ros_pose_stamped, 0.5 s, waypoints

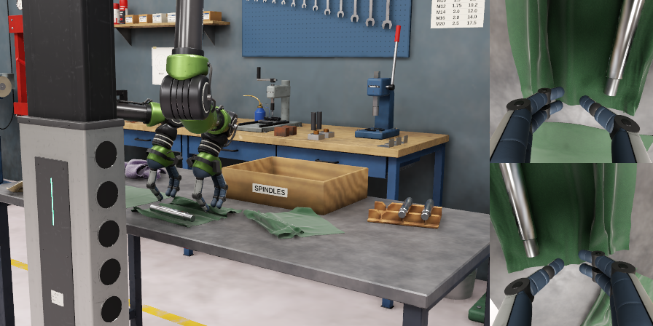R 264 -110 44, 13 -1 -99, 99 -11 13, 21, tips 0 -20 145, 12 19 147, -12 19 147. L 285 88 44, 13 -1 -99, -99 10 -14, 23, tips 0 21 145, 12 -19 146, -12 -20 147. Base. Camera -1028 -1197 458, 79 59 -17, 60 -80 0
right_pose: {position: {x: 0.2636, y: -0.1102, z: 0.0443}, orientation: {x: 0.743, y: 0.666, z: 0.045, w: 0.048}}
right_gripper: {position: 0.0214}
right_thumb: {thumb_x: 0.0000, thumb_y: -0.0195, thumb_z: 0.1454}
right_index: {index_x: 0.0115, index_y: 0.0190, index_z: 0.1470}
right_middle: {middle_x: -0.0115, middle_y: 0.0189, middle_z: 0.1466}
left_pose: {position: {x: 0.2848, y: 0.0884, z: 0.0435}, orientation: {x: -0.668, y: 0.741, z: -0.050, w: 0.046}}
left_gripper: {position: 0.0230}
left_thumb: {thumb_x: 0.0000, thumb_y: 0.0209, thumb_z: 0.1453}
left_index: {index_x: 0.0115, index_y: -0.0188, index_z: 0.1463}
left_middle: {middle_x: -0.0115, middle_y: -0.0196, middle_z: 0.1466}
base: {forward: 0.0000, left: 0.0000, turn_left: 0.000}

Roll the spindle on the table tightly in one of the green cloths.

right_pose: {position: {x: 0.2460, y: -0.1524, z: 0.0549}, orientation: {x: 0.739, y: 0.669, z: 0.053, w: 0.056}}
right_gripper: {position: 0.0294}
right_thumb: {thumb_x: 0.0000, thumb_y: -0.0238, thumb_z: 0.1454}
right_index: {index_x: 0.0115, index_y: 0.0226, index_z: 0.1469}
right_middle: {middle_x: -0.0115, middle_y: 0.0233, middle_z: 0.1466}
left_pose: {position: {x: 0.2579, y: 0.0570, z: 0.0506}, orientation: {x: -0.668, y: 0.740, z: -0.054, w: 0.050}}
left_gripper: {position: 0.0362}
left_thumb: {thumb_x: 0.0000, thumb_y: 0.0276, thumb_z: 0.1452}
left_index: {index_x: 0.0115, index_y: -0.0258, index_z: 0.1462}
left_middle: {middle_x: -0.0115, middle_y: -0.0264, middle_z: 0.1465}
